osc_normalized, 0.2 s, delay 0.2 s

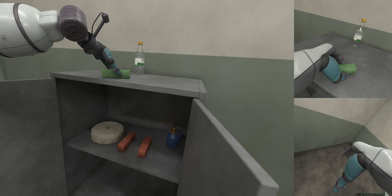R 772 20 1208, 0 0 -100, 100 0 0, 119, tips 21 -14 152, 30 130 154, 6 130 155. L 439 757 933, 64 7 -76, 11 -99 0, 29, tips 21 -34 152, 30 -83 154, 6 -84 153. Camera 409 96 986, 26 93 -26, 96 -25 7

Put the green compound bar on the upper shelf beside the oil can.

[0.000, 0.000, 0.000, 0.000, 0.000, 0.000, -1.00, 0.000, 0.000, 0.000, 0.000, 0.000, 0.000, 0.000, 0.000, 0.000, -0.015, -0.011, 0.068, 0.000, 0.001, -0.028, 0.76, 0.000, 0.000, 0.000, 0.000, 0.000, 0.000, 0.000, 0.000, 0.000]
